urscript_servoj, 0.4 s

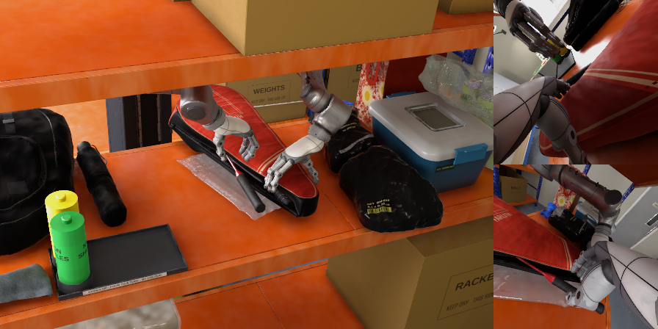R joints 77 75 -66 103 120 -57 -26, 634 -250 166, -7 9 -99, 39 92 6, 40, tips 14 23 134, 25 78 135, 7 79 135, -11 79 131. L joints 84 13 -61 46 112 -66 -70, 746 -127 68, 14 -15 -98, 30 95 -10, 104, tips 7 25 126, 25 -127 126, 7 -127 126, -11 -128 122. Torso joints 685. Base. Camera 1604 -1269 1064, -56 62 -55, 72 69 5
servoj([1.3378, 1.3131, -1.1500, 1.8054, 2.0926, -0.9891, -0.4588]) # right
rq_move(158) # right
set_thumb([0.014, 0.023, 0.134]) # right
set_index([0.025, 0.078, 0.135]) # right
set_middle([0.007, 0.079, 0.135]) # right
set_ring([-0.011, 0.079, 0.131]) # right
servoj([1.4742, 0.2312, -1.0709, 0.7967, 1.9581, -1.1513, -1.2282]) # left
rq_move(0) # left
set_thumb([0.007, 0.025, 0.126]) # left
set_index([0.025, -0.127, 0.126]) # left
set_middle([0.007, -0.127, 0.126]) # left
set_ring([-0.011, -0.128, 0.122]) # left
set_torso([0.685])
set_base([0.000, 0.000, 0.0000])

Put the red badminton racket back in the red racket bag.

rq_move(157) # right
set_index([0.025, 0.079, 0.135]) # right
servoj([1.4756, 0.2334, -1.0695, 0.7979, 1.9583, -1.1538, -1.2271]) # left
set_index([0.025, -0.128, 0.125]) # left
set_middle([0.007, -0.128, 0.127]) # left
set_base([0.000, 0.000, -0.0003])
